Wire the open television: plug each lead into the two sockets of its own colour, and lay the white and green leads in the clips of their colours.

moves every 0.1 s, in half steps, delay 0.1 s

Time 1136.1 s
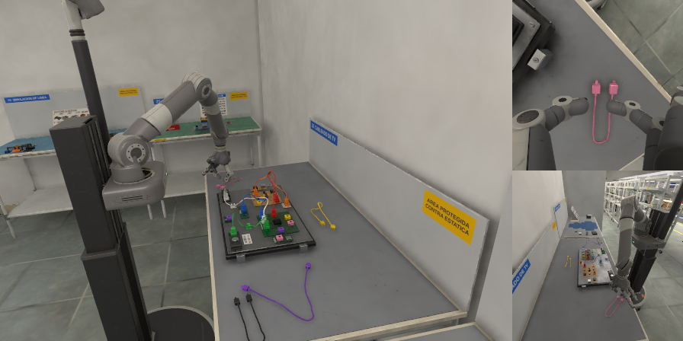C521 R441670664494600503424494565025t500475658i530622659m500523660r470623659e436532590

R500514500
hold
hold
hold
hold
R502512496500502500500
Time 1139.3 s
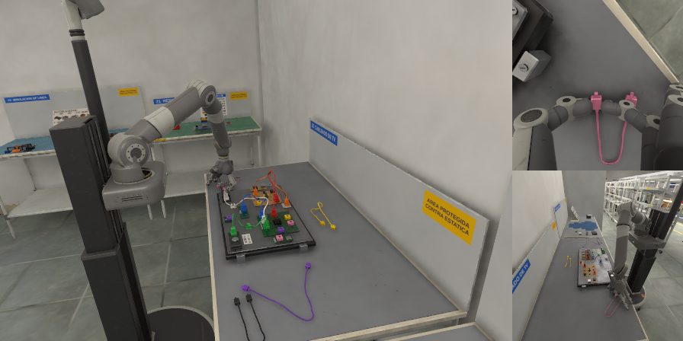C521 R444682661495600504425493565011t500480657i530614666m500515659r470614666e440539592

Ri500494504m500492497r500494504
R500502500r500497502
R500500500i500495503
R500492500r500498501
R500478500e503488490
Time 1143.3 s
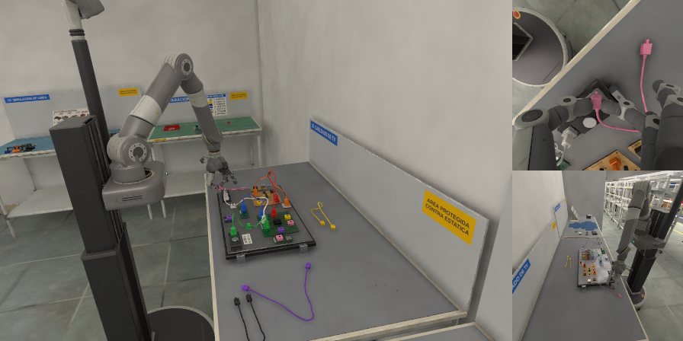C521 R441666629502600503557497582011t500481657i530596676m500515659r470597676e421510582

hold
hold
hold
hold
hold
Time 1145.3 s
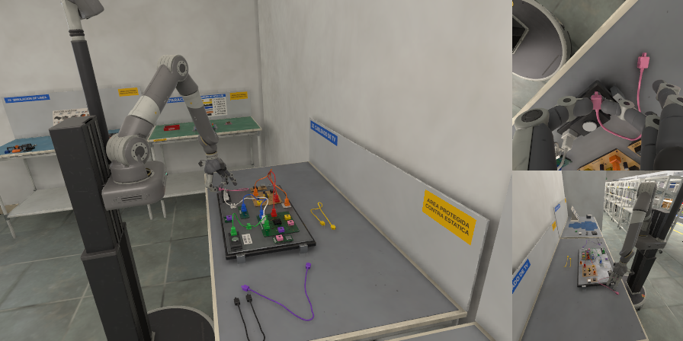C521 R441669629509600498557496582011t500481657i530596676m500515659r470597676e416513588

R502508496521498527500e596514435
R502506499521500527500e597520429
R503506498520500530500e599530422
R505506496521498531500
R505506496524498532500e597552409
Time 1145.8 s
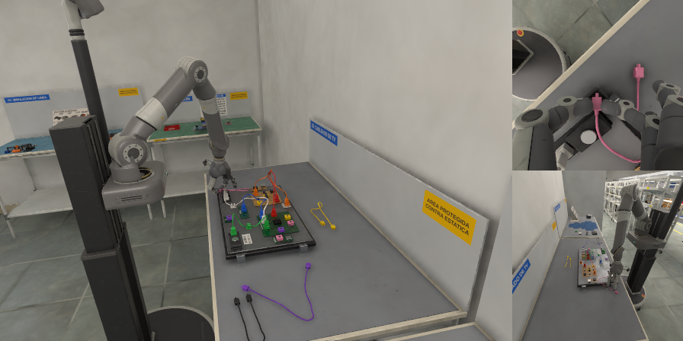C521 R441671629486598515557496582010t500481657i530596676m500515659r470597676e439517572

R505506496527500535500e593564404
R503506498527498539500
R504504499529498541500
R504502499527500539500
R504504499523500530500
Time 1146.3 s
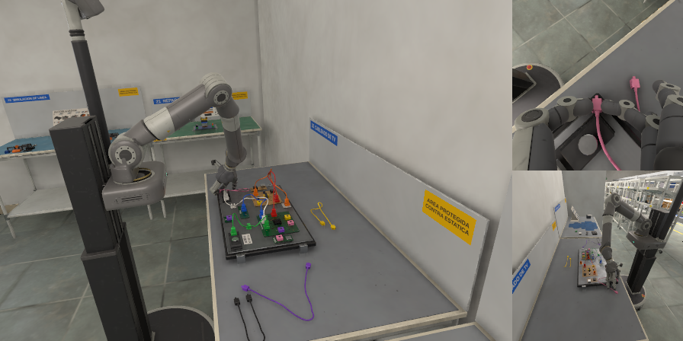C521 R440671630455582535556495582010t500481657i530596676m500515659r470597676e463535547

R504504499516500521500
R504504499508500511500
R503504500
hold
hold
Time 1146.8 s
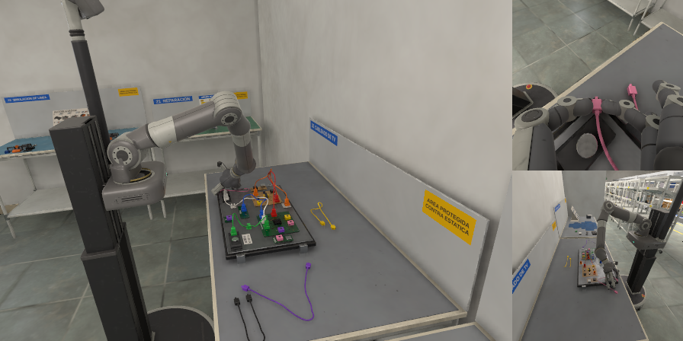C521 R440671630443569544557495582011t500481657i530596676m500515660r470597676e470548536

R501488502500500500500t500508496i500501499m500487494r500500499
R498470504498500497500t500515492i500504498m500477486r500503498
R497450510494502492500t500522486m500467476r500502498
R496434515489504486500i500501500r500501500
R497420522482504476500t500522486i500498501m500466476r500498501e437390536
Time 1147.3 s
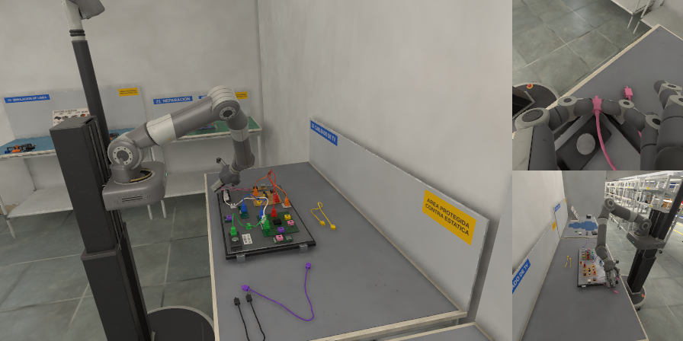C521 R440663631446573543558495581009t500482657i530599674m500515659r470599674e464535539

R499412528477506470500i500496502m500466475r500497502e419382542
R501408532475508467500r500497501e407386546
R504408532475510467500e396396549
R507402530475514471500
R510394530477518473500
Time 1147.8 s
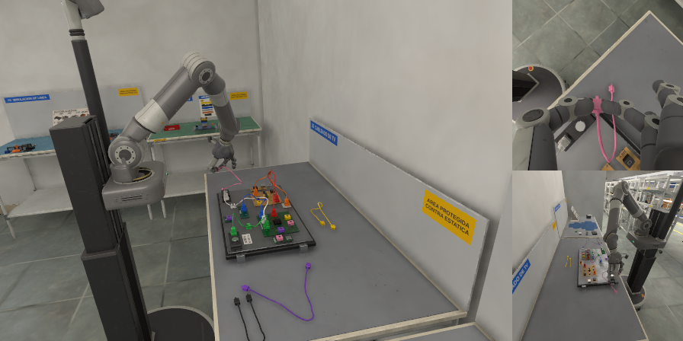C521 R441641638471591529562495578009t500482657i530596676m500515660r470596676e444510548

R512388529476522475500
R515382529476526478500
R517380522477526480500
R518382514480524483500i500499500r500499501
R518384497480522487500
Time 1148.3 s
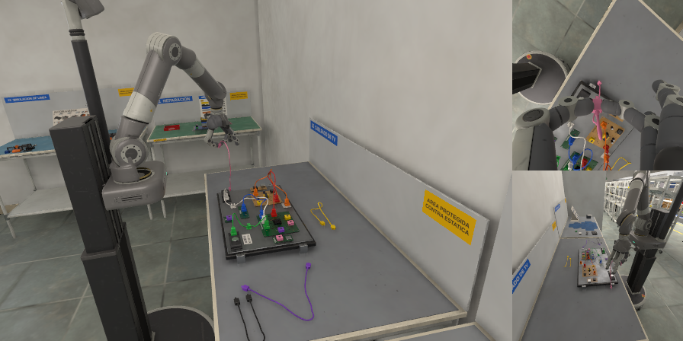C521 R445610645496599512577495564009t500482657i530596676m500515660r470595676e416493556

R518384481483522490500
R520386467487520492500
R519388456489518496500
R519398443489518498500
R522410433489516498500
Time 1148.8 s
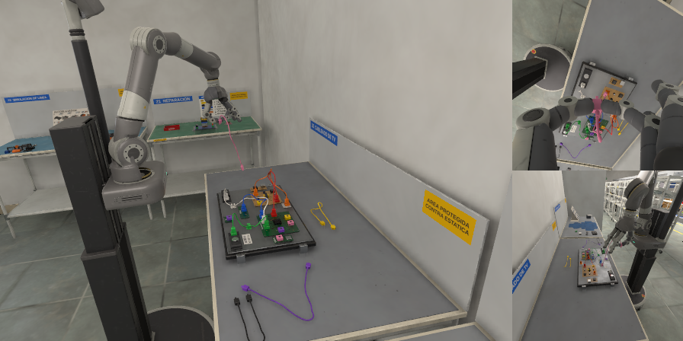C521 R450578639507600499588495548009t500482657i530594676m500515660r470595677e404488552

R528430418489516498500
R532448403489514498500
R534468389489514498500
R535484378487514500500
R538490371487514500500
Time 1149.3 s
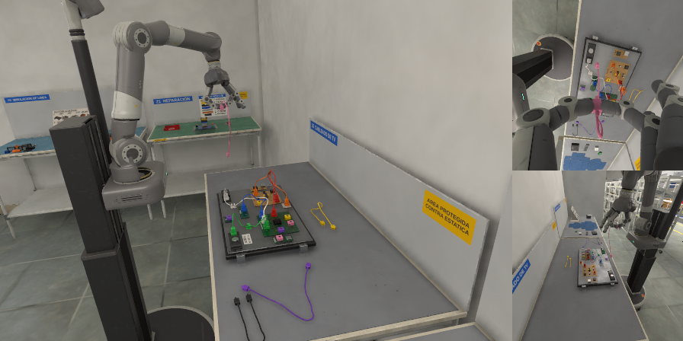C521 R457560615508599490594496534009t500482657i530594676m500515660r470595677e394483542

R538492371487514500500
R538492371489512498500
R538494371489510498500
R539498370489508498500
R539502370490506500500
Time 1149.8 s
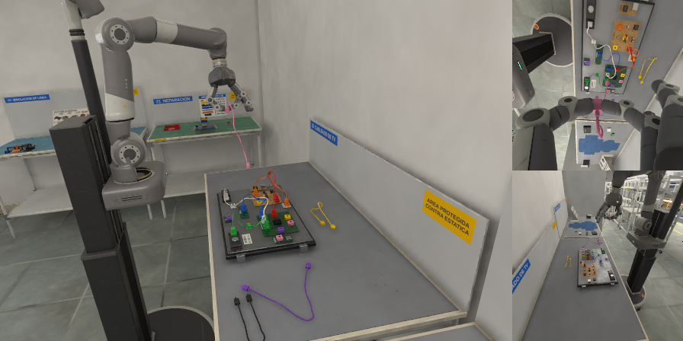C521 R467557580508598480597496523009t500482657i530594676m500515660r470595677e384481533

R539506370490506500500
R541506371492504499500
R541506371493502500500
R539506373493502500500
R540510374492502499500
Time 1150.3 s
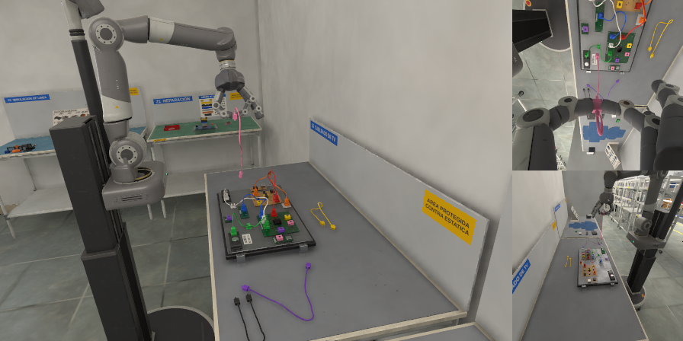C521 R477558544508596473598498519009t500482657i530594676m500515660r470595677e380481529

R541512379492502499500
R541514389493502498500
R542520400493502498500
R542528413493500498500
R543534425493500498500
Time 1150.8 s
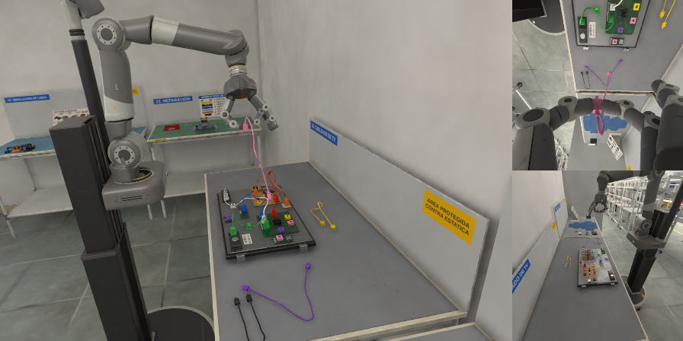C521 R488562512508594467599498516009t500482657i530594676m500515660r470595677e386481528

R544536432493500498500
R545538433494500499500
R541536439494500499500
R536530448
R525522463496498498500
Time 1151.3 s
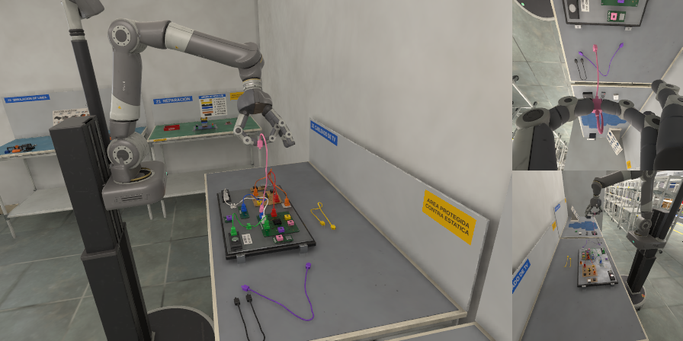C521 R500571492508592462599498516009t500482657i530594676m500515660r470595677e399483527

R516514475
R509508488
R505502496499500498500
R500500500
hold
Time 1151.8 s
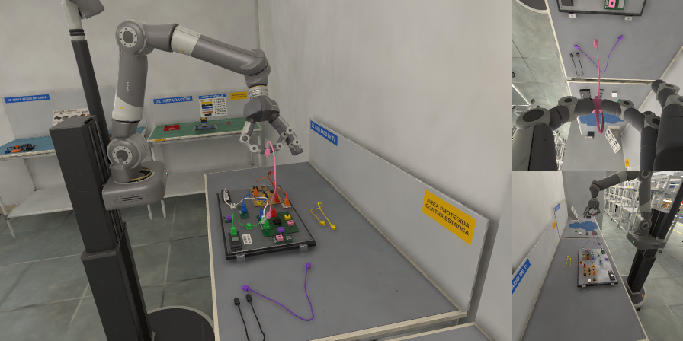C521 R504575486509592461599498517009t500482657i530594676m500515660r470595677e404485527

hold
hold
hold
hold
hold
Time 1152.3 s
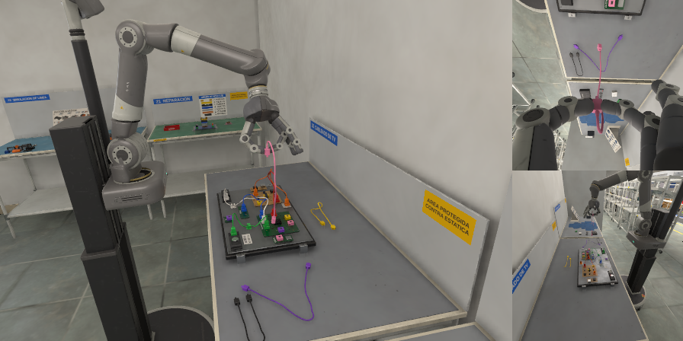C521 R504575486509591461599498517009t500482657i530594676m500515660r470595677e404485527

hold
hold
hold
hold
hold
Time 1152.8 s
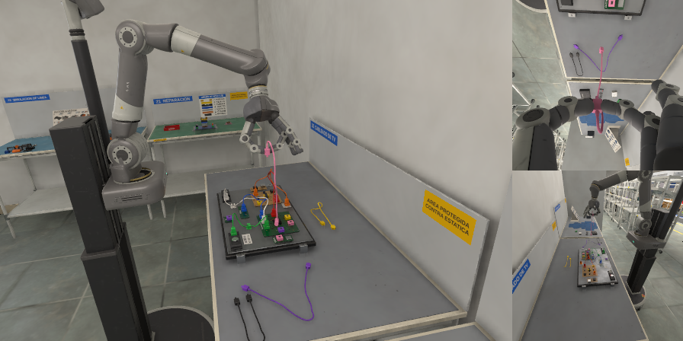C521 R504575486509591461599498517009t500482657i530594676m500515660r470595677e404485527

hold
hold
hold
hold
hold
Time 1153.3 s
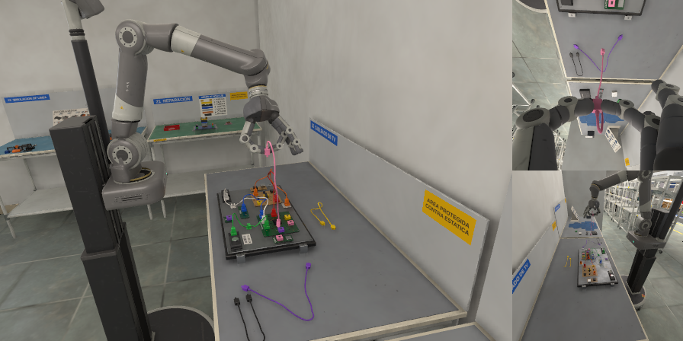C521 R504575486509591461599498517009t500482657i530594676m500515660r470595677e404485527

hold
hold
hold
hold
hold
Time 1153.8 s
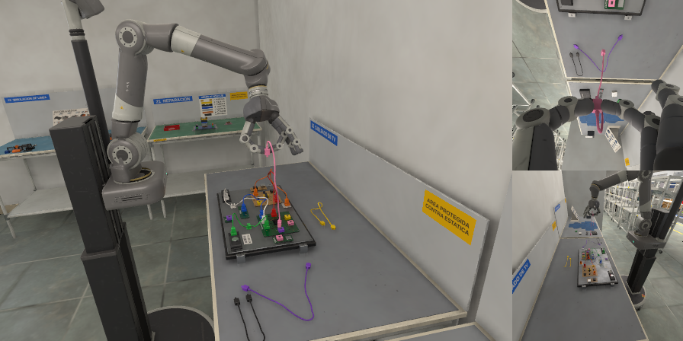C521 R504575486509591461599498517009t500482657i530594676m500515660r470595677e404485527

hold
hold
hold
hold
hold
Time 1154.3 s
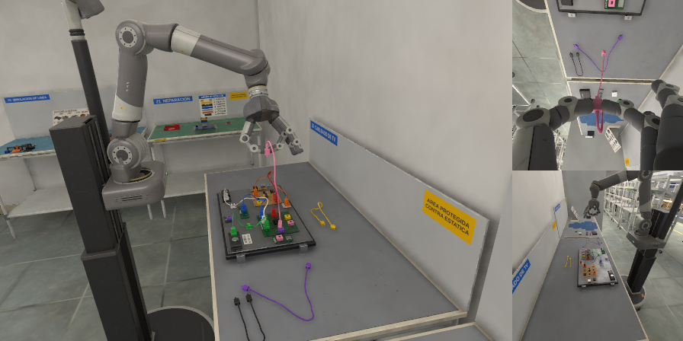C521 R504575486509591461599498517009t500482657i530594676m500515660r470595677e404485527

R502504499
R503526488
R508550474
R512570463
R511582459
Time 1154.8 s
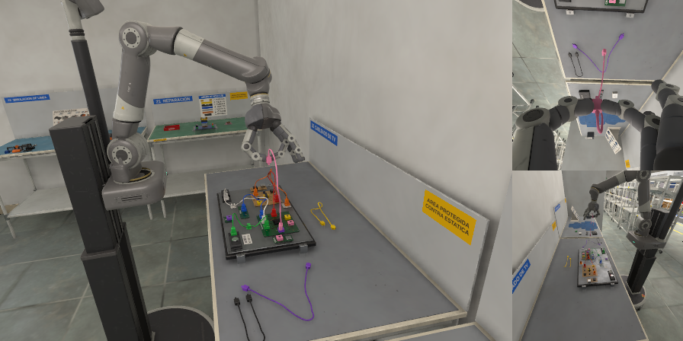C521 R506582482509591460599498517009t500482657i530594676m500515660r470595677e407486526

R512586456
R512586456
R513586458
R513584460e547526477
R510578470
